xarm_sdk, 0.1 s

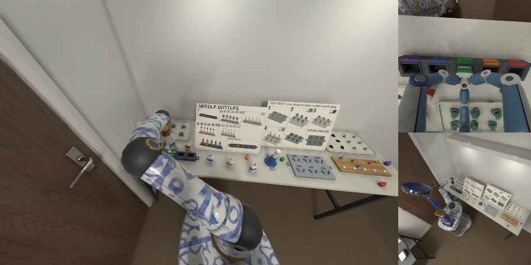R 521 211 850, -1 1 -100, 70 71 0, 22, tips 0 -19 132, 17 10 132, -17 9 132. Base. Camera 18 135 1509, 67 -14 -73, -20 -98 0
arm.set_servo_cartesian([520.6, 211.4, 850.2, 179.9, -0.7, 135.2])
arm.set_gripper_position(133)
arm.move_thumb(0.0, -19.0, 132.1)
arm.move_index(16.8, 9.6, 132.4)
arm.move_middle(-16.6, 9.3, 132.5)
base.move(0.0, 0.0, 0.0)

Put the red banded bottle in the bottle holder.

arm.set_servo_cartesian([520.6, 209.0, 861.4, 179.9, -0.7, 134.7])
arm.set_gripper_position(162)
arm.move_thumb(0.0, -22.1, 132.1)
arm.move_index(18.8, 10.6, 132.4)
arm.move_middle(-18.6, 11.3, 132.5)
base.move(0.1, 0.1, 0.0)
